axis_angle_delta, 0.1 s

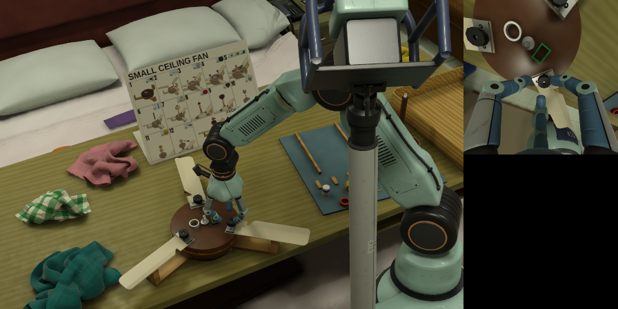R 344 330 118, 1 -1 -100, -2 -100 1, 37, tips 0 -26 146, 23 13 146, -23 14 146. Base. Camera -707 728 1290, 70 -28 -65, -42 -91 -6

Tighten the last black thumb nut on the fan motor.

position: 0.4 2.3 0.5; rotation: 0.00 0.02 1.00 18.0; gripper: 3.7; thumb: 0.0 0.0 0.0; index: 0.0 0.0 0.0; middle: -0.1 0.1 0.0
base: 0.0 0.0 0.0
